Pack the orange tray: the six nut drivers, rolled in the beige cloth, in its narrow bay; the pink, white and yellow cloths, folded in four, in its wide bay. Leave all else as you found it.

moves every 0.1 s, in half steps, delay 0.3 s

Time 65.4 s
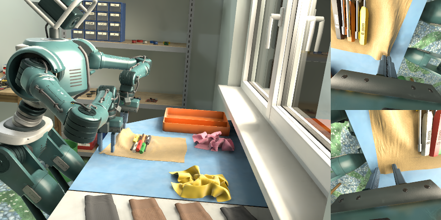C516 R455622527500600500600500492035e452571452 L463617579491600501401491508002e478559653

R502502499500500500495
R503502500500500500490
hold
R503502500500500500497
hold
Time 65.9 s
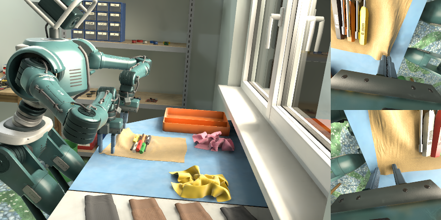C516 R455624527500600500600500492035e452571452 L463617579491600501401491508002e478559653

R503502500500500500496
R504502499
R503502500500500500496
R503502500
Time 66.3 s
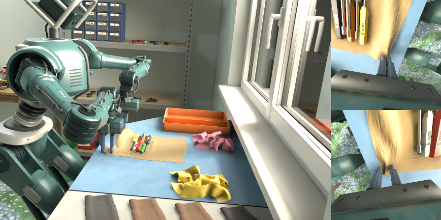C516 R456624527500600500600500492022e452571452 L463617579491600501401491508002e478559653

R503502500500500500496
hold
R502500499500500500497
R504502499
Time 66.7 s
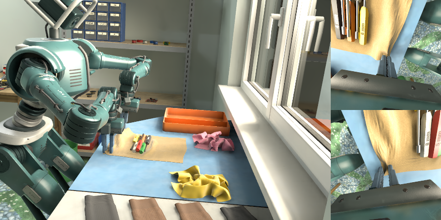C516 R456624527500600500600500492014e452571453 L463617579491600501401491508002e478559653

R504502499500500500495
hold
R503502500
hold
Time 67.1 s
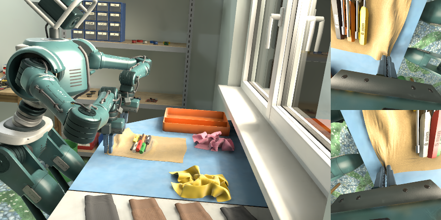C516 R457624527500600500600500492006e452571452 L463617579491600501401491508002e478559653

hold
hold
R502492496501500504500
R504482495502500509500
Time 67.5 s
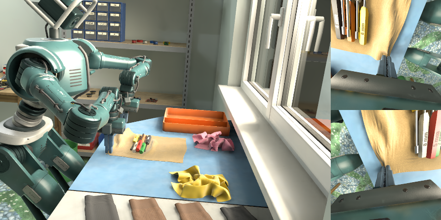C516 R457624527500600500600500493002e452571453 L463617579491600501401491508002e478559653

R505478494500500510500 L503498500500500503500
R508476494500500510500
R509478496501500512500 L503498500501500504500
R509478496501500512500 L504498499501500504500
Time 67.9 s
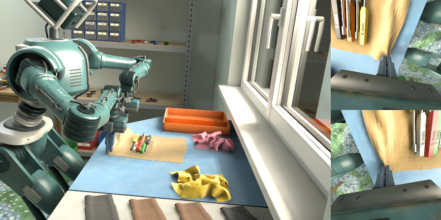C516 R458621527496600500600504493002e452569452 L463617579490600501401490508002e478559653

R513478498501500512500 L509492498500500507500
R517478499501500512500 L514486499502500509500
R520480500501500514500 L520480500501500512500
R523480497501500514500 L524478499501500514500
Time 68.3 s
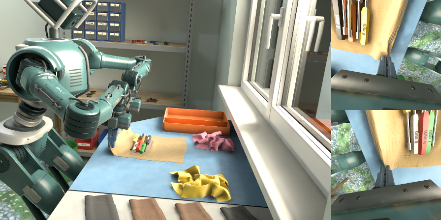C516 R460616526488599501599513493002e452567451 L464616579487599501401487507002e478559653

R526482498501500514500 L526480498501500514500
R526486501501500514500 L526482498501500514500
R527490499501500514500 L527488499501500517500
R529492498502500516500 L529494498501500517500
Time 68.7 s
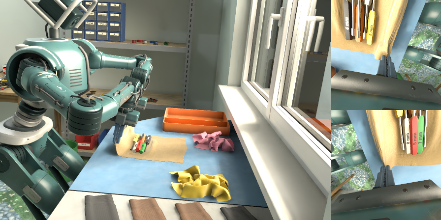C516 R465612525477597502597523493002e454565452 L469612579478597502403478507002e478557652

R530494497501500517500 L530496497502500519500
R532496499501500517500 L530496497502500519500
R532498499502500519500e519484518 L532498499501500517500
R530498497502500519500e519478518 L530498500501500517500
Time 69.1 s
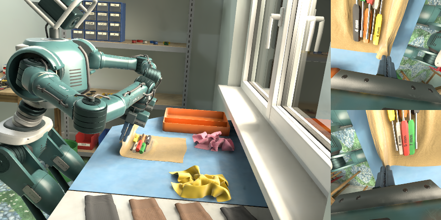C516 R470610525467594503594533493002e457564455 L474609578467594502406467507002e479557650

R529502498502500516500e517486519 L527502499502500516500
R526506498501500514500e517492522 L526506498502500516500
R526508498501500514500e517488522 L524510499501500514500
R524510499501500514500e515494523 L523510497501500514500
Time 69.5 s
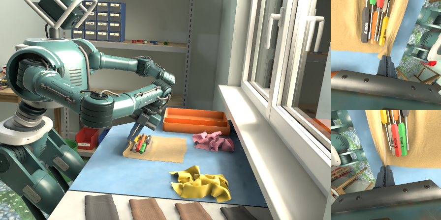C516 R478609524452588504588548493002e461562459 L482609578453588503412452506002e481559646

R522512499501500514500e517494525 L523512497501500514500
R522514499501500514500e518490527 L522514499501500514500e508500471
R522516499500500513500e515498526 L519516498500500513500e508494474
R517518499500500510500e512508526 L517516499501500512500e506498475
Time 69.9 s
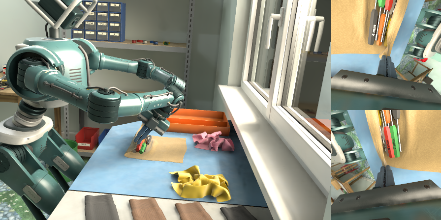C516 R483611524443582505582558494002e465560464 L488611577443582504418442506002e482561640

R514520499501500512500e512508526 L514518499501500512500
R512518499500500510500e510506523 L512520499500500510500
R507512500499500506500e507504515 L507512500
hold
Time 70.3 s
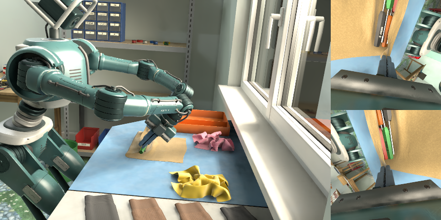C516 R488615524435576505576565494002e468560470 L492614577435576505425434505002e483561634

L500500500
hold
L500500500501500502500
R503502498501500502500 L504502499
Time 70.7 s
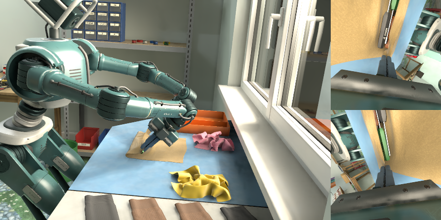C516 R489617524432573505573568494002e470561473 L493616577432573505427432506002e484562631

R506506498501500504500e506496511 L507506500500500503500e503496488
R509508498499500506500e508492517 L511508502499500506500e505494481
R512506499499500506500e509496518 L514508502501500504500e505496476
R512506499501500504500e506502518 L513508500501500504500e503500480
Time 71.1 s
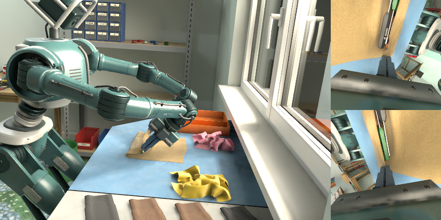C516 R489617523432573505573568494002e470561474 L493617577432573505427432505002e484563630

R510508497501500504500 L513508500501500504500
R510508497501500504500 L511508502501500504500
R509506498500500503500 L508506501501500504500
R504504499500498503500 L506504501
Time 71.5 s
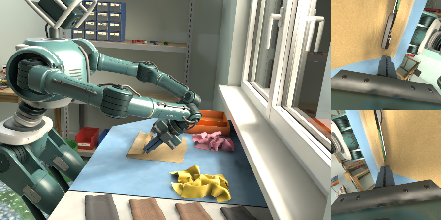C516 R491618523429570506570571495002e471560477 L496618577429570505430429505002e484562626

hold
hold
hold
hold
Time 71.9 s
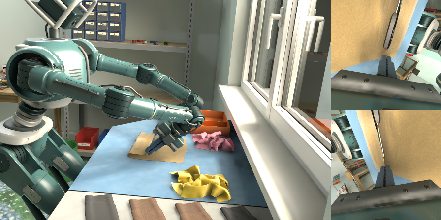C516 R493620523427568505568573495002e472561480 L498620577427568505432427505002e484563622

R500500500500500500511 L500500500500500500511
hold
hold
hold
hold
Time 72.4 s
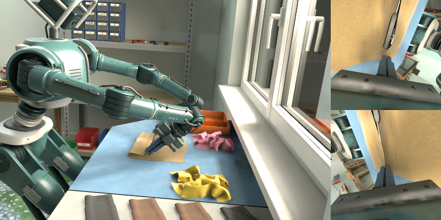C516 R493620523427568505568573495003e472562480 L498620577427568505432427505002e484563622

L500500500
hold
hold
hold
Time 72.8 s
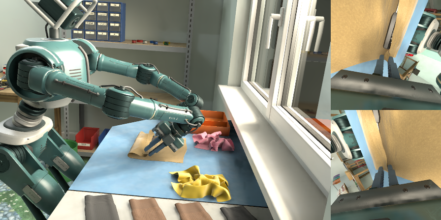C516 R493620523427568505568573495013e472562480 L498620577427568505432427505013e484563622

R507500500499500498500 L507500500
R516500498 L514500499500500497500
R519498498500500497500 L517500499
R517498499501500494500 L516500501499500496500
R516500498501500494500 L514498499498500494500
R514500499499500496500 L513498498500500493500
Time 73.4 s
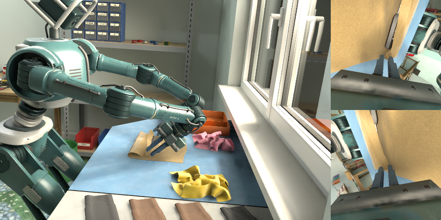C516 R495620522428569505569573495013e473562482 L500620577428569505431428505013e484563621

R512500499498500494500 L512500499501500494500
R510498500500500493500 L509500498500500493500
R506498501500500490500 L504498499498500491500
R503496500499500488503 L503494500499500488503
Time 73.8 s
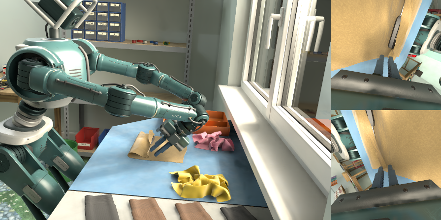C516 R499620522430572505571570495013e473561484 L503619577431572505428431505013e484562619

R500492500499502486500 L501492502499500486500
R500488500498502481500 L500490500499500483500
R499486498499500478500e491470464 L498486501499500478500
R500482500499500476506 L498482501499500476506e499468541
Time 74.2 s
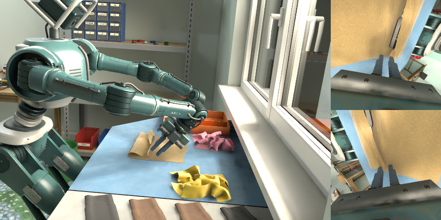C516 R500619522436577504577564494016e473559481 L504619576437577504423436506016e485561622

R498480501498500474500 L498480501498500474500
R497480500499500473504 L497480500498500471504
R497480500498500471500 L497480500498500471500
R498478501497500470504 L497478500498500471504
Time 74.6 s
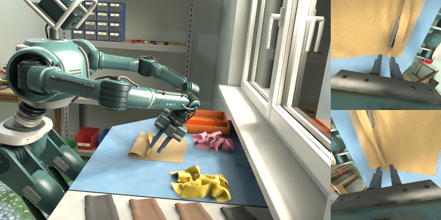C516 R500615522451587504587549493022e471553474 L504615577451587504413451506022e485556630

R496476501499500468500 L497478500499500468500
R497478500500500470500 L496478501497500470500
R499486498499500483500 L498484501498500481500
R500496500499500496500
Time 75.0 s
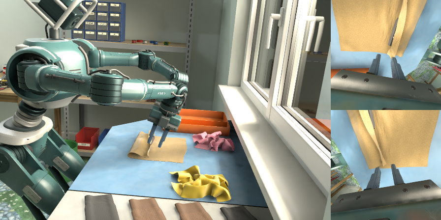C516 R499611522472596502596528493030e466548466 L503611577472596502404471507030e483549639

hold
hold
R490502510502500496516 L488502491498500497516
R480504520506500491531 L478504481494500492531
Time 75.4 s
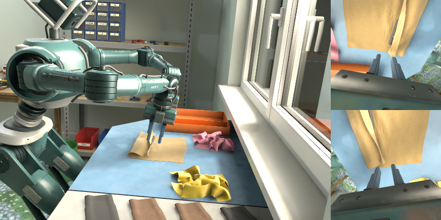C516 R499608522483598501598517493030e463545461 L503608577483599501402483507030e482546644

R477504523504502489500 L475504477493500490500e498496507
R477504523504502489532 L476504478493498490533e498490504
R479506521506500491500 L478506481496498491500e498496507
R480506520506500491525 L479506483496500491527
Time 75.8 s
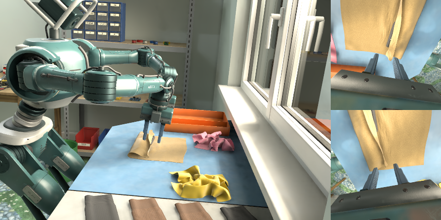C516 R497609524486599503599514493043e463545460 L501609575486599499401486508041e482546644

R481506517504500492500 L481506482494500492500
R482508516505500494516 L482508483494500495517
R485508514504500495500 L485508487495500494500
R487508512504500495506 L486508488496500495506
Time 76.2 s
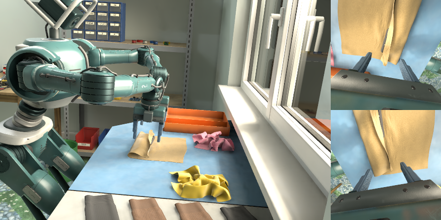C516 R491610530495600507600505493083e462545459 L495610570494600494400494508082e481545645

R488508511504500495500 L487508490496500495500
R492510509 L491510492
R495512504 L495512496499500498500
R498516501 L497516500
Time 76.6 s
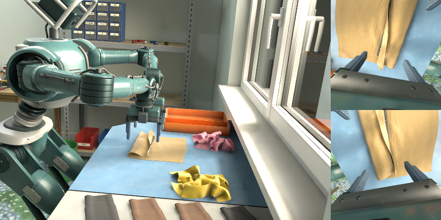C516 R488611533499600510600502493100e461546458 L492612567498600491400498508100e481546645

R497520500 L498520501
R497522500499500498500 L500522500
R500524500 L500524500
R500526500 L498526501
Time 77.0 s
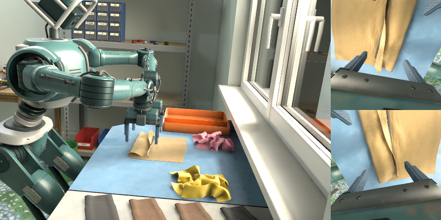C516 R487614534500599511600501493100e461548458 L490614566499599489400500508100e481548645

R500526500 L500526500
R500524500 L499524498
R500516500 L499516498
hold
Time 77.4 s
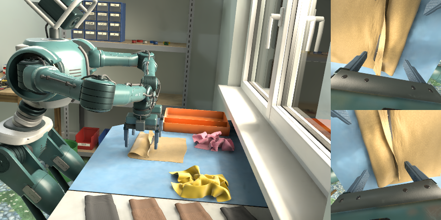C516 R487620534501600510600500493100e462551458 L490620566499599489400500508100e482551645

hold
hold
R500500500500500500492 L501500502500500500492
hold
L500500500
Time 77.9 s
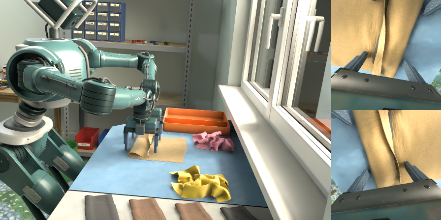C516 R487623534501599510600500493100e462552459 L490623566499599489400500508100e482553644

hold
R500500500500500500492 L500500500500500500492
hold
L498500501
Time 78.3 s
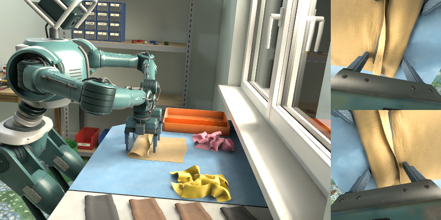C516 R487623534501599510600500493092e462552459 L490623566499599489400500508092e482553644

hold
R500498500500500500492 L500500500500500500492
hold
hold
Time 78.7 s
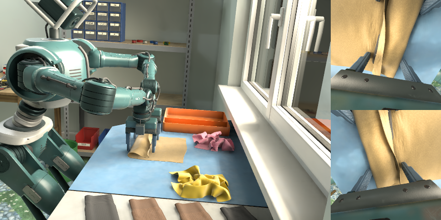C516 R487623534501599510600500493084e462552459 L490623566499599489400500508084e482553644

hold
R500500500500500500490 L499500498500500500492
R500502500500500500493
hold
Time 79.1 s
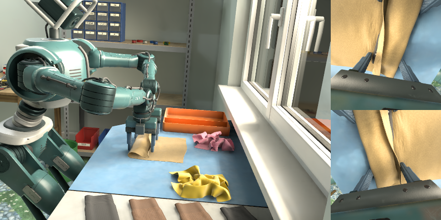C516 R487623534501599510600500493076e462552459 L490623566499599489400500508076e482553644

hold
R500500500500500500490 L500500500500500500493
R500500500500500500490
L498498501500500500497
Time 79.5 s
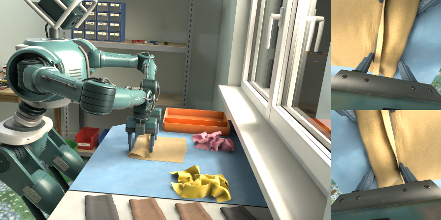C516 R487623534501599510600500493069e462552459 L490623566499599489400500508068e482553644

L498498501500500500490
L500500500
R500500500500500500493
hold
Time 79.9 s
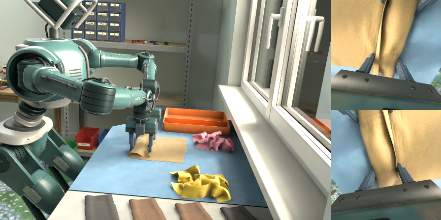C516 R487623534501599510600500493059e462552459 L490623566499599489400500508059e482553644

hold
hold
R502500499500500500491 L500500500500500500492
Re501494502
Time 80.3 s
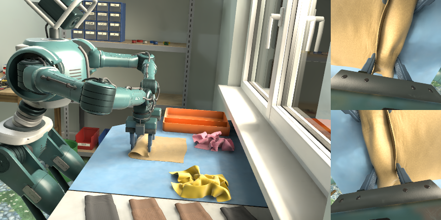C516 R487623534501599510600500493053e462552459 L490623566499599489400500508052e482553644

R500500500 Le500494500
hold
hold
hold
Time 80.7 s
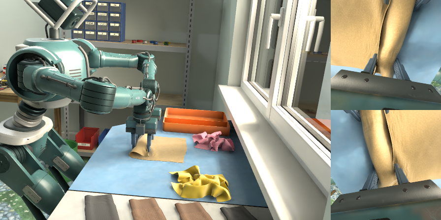C516 R487623534501599510600500493044e462552459 L490623566499599489400500508044e482553644

R500500500500500500492 L500500500500500500492
hold
hold
hold
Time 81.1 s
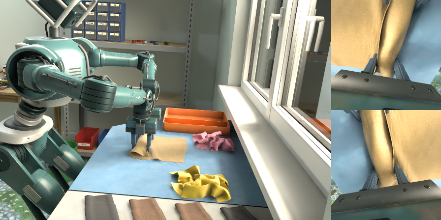C516 R487623534501599510600500493044e462551459 L489623566499599489400500508044e482552644

R500502500
R500502500500500500490 L500504500500498500490
R500502500500500500490
hold
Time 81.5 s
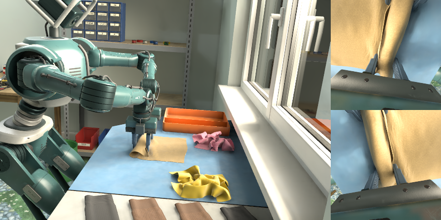C516 R487623534501599510600500493038e462551459 L489622566499599489400500508040e482552644

L500500500
hold
hold
R500500500 L500500500500500500500
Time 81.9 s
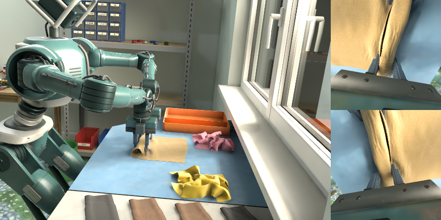C516 R487623534501599510600500492031e462551459 L489623566499599489400500507032e482552644

hold
hold
hold
R500500500500500500505
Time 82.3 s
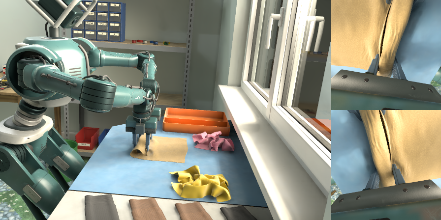C516 R487623534501599510600500493034e462551459 L489623566499599489400499508032e482552644

L500500500500500500496
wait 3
R496498501502500509500 L497498500500500507500
R490496500502500516500 L492494499501500514500
R488494501502500519500 L490492500501500517500
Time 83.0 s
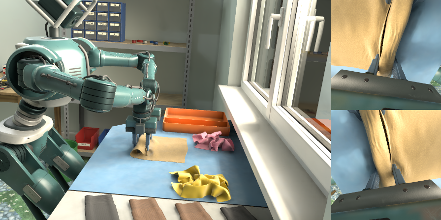C516 R487623534501599510600499493034e462551459 L489623566498599489400499508032e482552644

R488494501502500519500 L488494501501500517500
R488494501500500520500 L488494501502500519500
R488494501501500522500 L490494500502500519500
R491494502501500522500 L490494500502500519500
